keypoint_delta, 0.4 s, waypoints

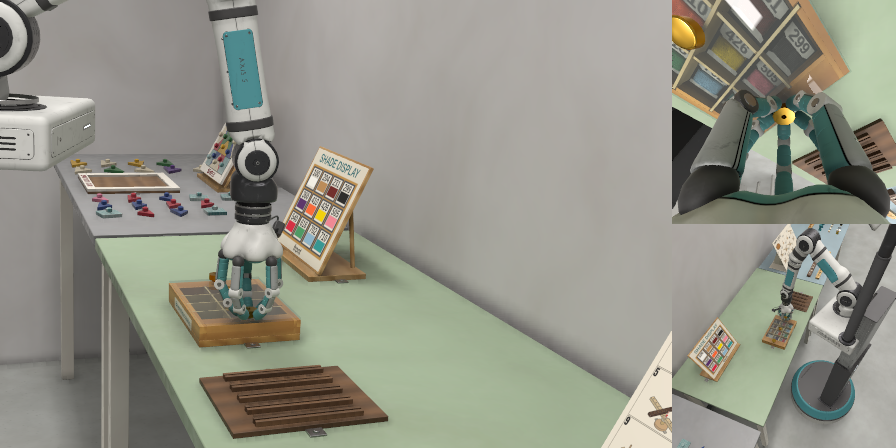R -119 476 1481, 0 100 0, 24 0 -97, 22, tips 0 -19 147, 17 -6 147, 12 15 147, -11 15 147, -18 -6 147. Base. Camera 1394, 1 21 98, 100 -6 0

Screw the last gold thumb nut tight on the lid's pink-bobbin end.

R499500499527500482475500519t500509496i486504492m491489493r507490493l512506493 B500500500
